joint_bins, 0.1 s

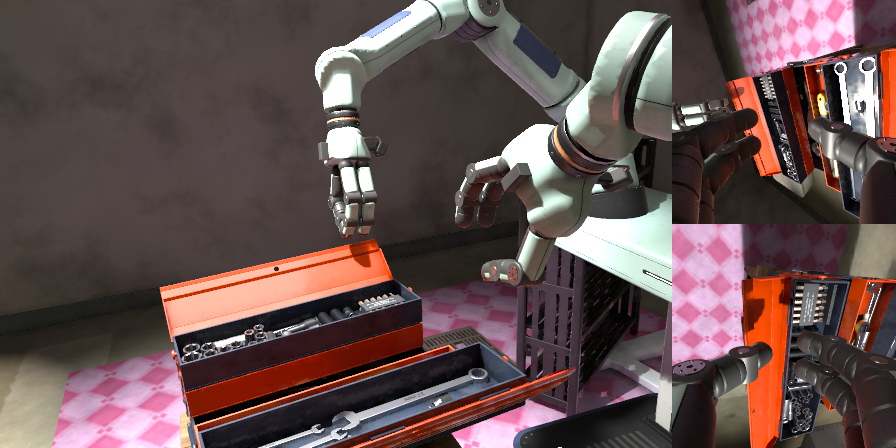R joints -15 43 -3 73 -20 69 -103, 710 -57 297, 10 31 -94, -11 95 30, 23, tips 0 -23 177, 15 22 178, -15 22 178. L joints 50 41 56 72 -35 92 -124, 647 308 378, 10 -71 -70, 10 70 -70, 48, tips 0 36 177, 15 -35 178, -15 -35 178. Torso joints 466. Camera 970 857 618, -24 -92 -31, -96 27 -8

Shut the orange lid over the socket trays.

137 127 132 133 134 125 120 37 128 128 128 128 128 128 128 128 128 128 128 128 128 128 128 128 81 128 128 128 128 128 128 128 128 128 128
